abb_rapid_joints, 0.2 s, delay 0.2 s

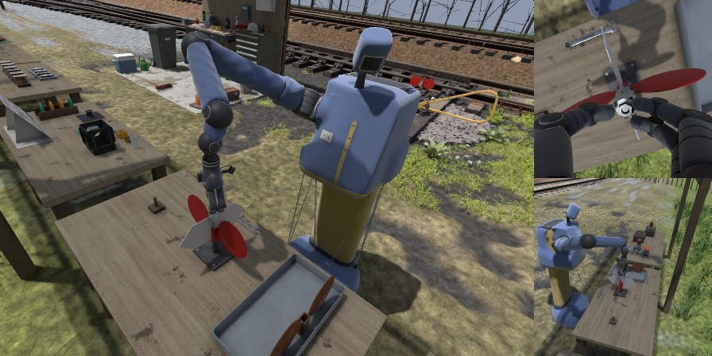R joints 122 33 -119 111 -71 20 98, 722 -160 258, 1 0 -100, 39 92 0, 23, tips 0 -23 158, 15 22 160, -15 22 161. Torso joints 624. Base. Camera 1203 503 945, -63 -54 -56, -68 73 6
MoveAbsJ [122.0,32.8,-119.3,110.9,-70.6,20.3,97.6], vmax, fine, tool0;
g_MoveTo 22.6;
Set_thumb [0.0,-23.0,158.1];
Set_index [15.2,22.3,160.3];
Set_middle [-15.2,22.0,160.5];
Set_torso [623.7];
Set_base [0.0,0.0,0.0];

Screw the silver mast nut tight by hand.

MoveAbsJ [123.4,31.9,-121.6,110.5,-68.7,21.4,54.6], vmax, fine, tool0;
g_MoveTo 22.4;
Set_thumb [0.0,-23.6,158.1];
Set_index [15.2,22.6,160.1];
Set_middle [-15.2,22.5,160.4];
